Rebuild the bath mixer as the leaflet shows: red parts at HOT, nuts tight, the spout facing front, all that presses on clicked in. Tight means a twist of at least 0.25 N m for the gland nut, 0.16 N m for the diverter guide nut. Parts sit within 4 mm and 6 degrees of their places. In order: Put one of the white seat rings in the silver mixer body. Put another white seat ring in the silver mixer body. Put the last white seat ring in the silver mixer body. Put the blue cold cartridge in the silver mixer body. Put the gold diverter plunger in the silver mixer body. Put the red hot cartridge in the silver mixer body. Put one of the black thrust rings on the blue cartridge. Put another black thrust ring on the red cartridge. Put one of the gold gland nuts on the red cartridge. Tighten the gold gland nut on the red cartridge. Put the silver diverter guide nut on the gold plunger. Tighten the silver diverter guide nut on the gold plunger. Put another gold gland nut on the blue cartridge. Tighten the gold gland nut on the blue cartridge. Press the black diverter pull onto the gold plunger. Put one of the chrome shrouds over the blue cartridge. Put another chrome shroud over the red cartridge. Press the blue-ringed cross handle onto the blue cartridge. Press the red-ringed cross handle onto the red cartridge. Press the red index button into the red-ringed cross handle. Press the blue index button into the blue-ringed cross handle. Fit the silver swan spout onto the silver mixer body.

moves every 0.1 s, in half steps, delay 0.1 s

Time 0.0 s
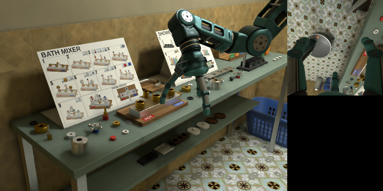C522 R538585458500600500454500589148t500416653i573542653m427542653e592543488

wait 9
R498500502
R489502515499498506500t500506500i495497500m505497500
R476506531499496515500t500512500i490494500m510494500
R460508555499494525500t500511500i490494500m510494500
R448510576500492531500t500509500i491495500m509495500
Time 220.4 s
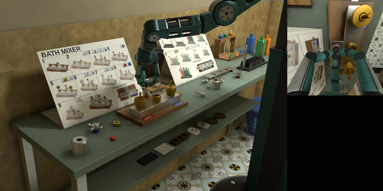C522 R504599537499600500529500404016t500486651i517510651m486508651e572525522

R504506499
R502500500
R502500500
hold
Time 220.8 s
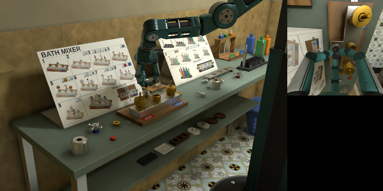C522 R504599537500600500529500404016t500486651i517510652m486508651e574527522

hold
hold
hold
hold
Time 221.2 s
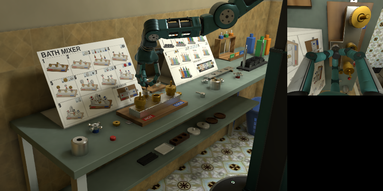C522 R505599537500600500529500404016t500486651i517510652m486508651e574527522

R500502500
hold
hold
Rt500515492i479488488m519489488
R500500498t500501500i499500500m501500500
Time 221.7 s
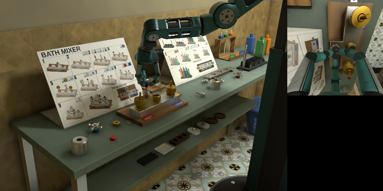C522 R505599537500600500529500404016t500486651i517510652m486508651e574527522

Rt500499500i501500500m499500500
R500496500t500499500i501501500m499500500
R500484500t500499499i501501499m499500499
R500466502t500498499i501501499m499501499
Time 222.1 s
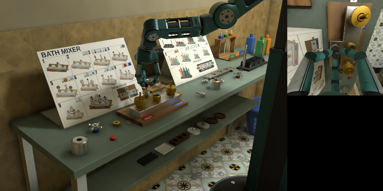C522 R505598537500600500529500404022t500483652i519511653m484510652e575528522

R507442507t500490500i507504500m492504500
R521428514t500484501i512507501m487507501
R551444533t500481501i515509501m484509501
R577476550t500484500i513507500m486508500
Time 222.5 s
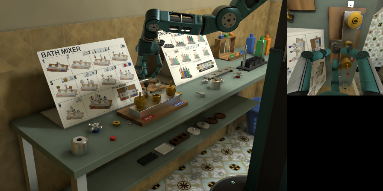C522 R507586538499600500529500404043t500471652i527516653m475514652e581534524

R591504559t500490500i507504500m491505500
R591518559
R591526559
R591528559502498500500
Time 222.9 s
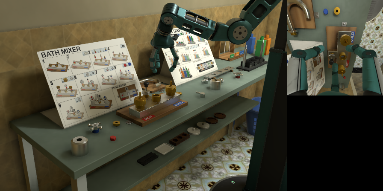C522 R526587550500600500529500404067t500458652i536521653m464521652e597546529

R589528558
R589528558
R589528560
R589528558
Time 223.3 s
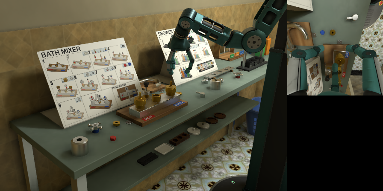C522 R545593563499600500530500405067t500458652i536521653m464521652e614554531

R589528558
R589528558
R589528558
R589528558
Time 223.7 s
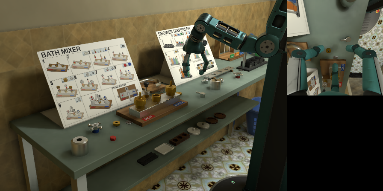C522 R564598575499600500530500405067t500458652i536521653m464521652e629557530

R591528557
R589528558
R585530556
R578530552
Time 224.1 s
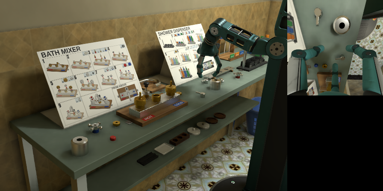C522 R582604587499600500530500405067t500458652i536521653m464521652e637558527

R561526539
R544522526
R524516516
R509510506
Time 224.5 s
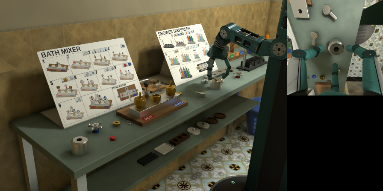C522 R594610595499600500530500405067t500458652i536521653m464521652e639558525

hold
hold
hold
hold
hold
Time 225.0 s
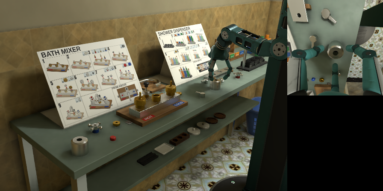C522 R594610595500600500530501405067t500458652i536521653m464521652e639558525

hold
R500498500
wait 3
R499516496
R497532495
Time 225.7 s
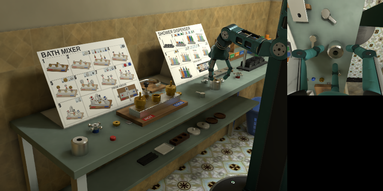C522 R594610595500600501530501405067t500458652i536521653m464521652e639558525

R497536495498500498500
R498530498
R500518500
hold
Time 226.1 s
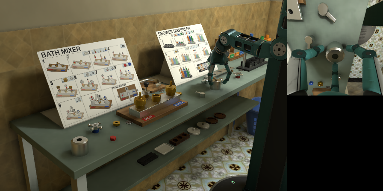C522 R594617594501600499530499405067t500458652i536521653m464521652e639558526

hold
hold
Rt500504500i495497500m504498500
hold
Rt500504500m504498500
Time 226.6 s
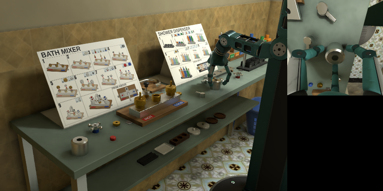C522 R594618594500600499530499405063t500460652i534520653m465520652e639558525

Rt500504500i495497500m504498500
Rt500504500i495497500m504498500
Rt500504500i495497500m504498500
Rt500504500i495497499m504498500
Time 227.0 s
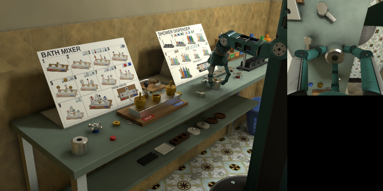C522 R594618594500600499530499405052t500465652i529517653m470517652e639558525

Rt500502500i496498499
Rt500507498i490494496m509495497
Rt500512496i484491493m515491494
R500490500t500513496i483490493m517490493
R498474500
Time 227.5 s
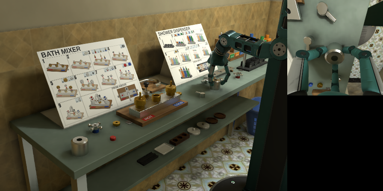C522 R594617594500600499530499405049t500466652i527516652m471517652e639558525

R486452491
R466436472m516491494
R446434456
R432444444
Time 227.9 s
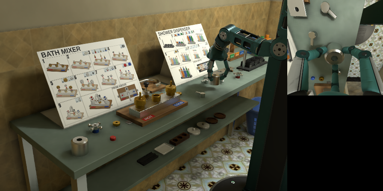C522 R590607591500600500530500405049t500466652i527515652m471517652e639558526

R422458438500500500500
R419466433
R419472433
R417474433
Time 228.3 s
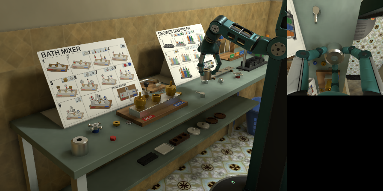C522 R574598577500600500530500405049t500466652i527515652m471517652e633557528

R417474433
R417472433
R419472433
R419474433
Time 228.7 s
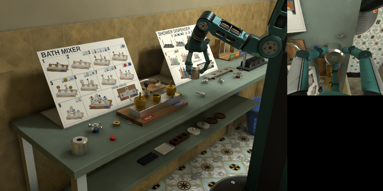C522 R556593563500600500530500405049t500466652i527515652m471517652e620555529

R420474435
R420476435
R427482439
R439490449
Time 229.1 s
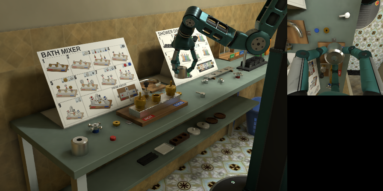C522 R540588549500600500530500405049t500466652i527515652m471517652e605551527

R456496466
R478502482
R493504493
hold
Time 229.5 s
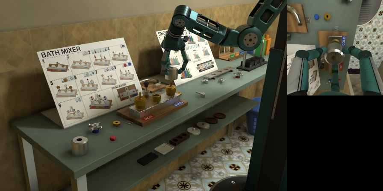C522 R532587543501600500530500405049t500466652i527515652m471517652e600548525

R500500500
hold
hold
R502516498
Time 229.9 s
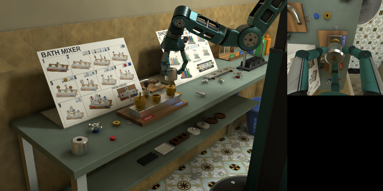C522 R532587543500600500530500405049t500466652i527515652m471517652e600548525

R502532498
R504542497
R502544500
R500542500
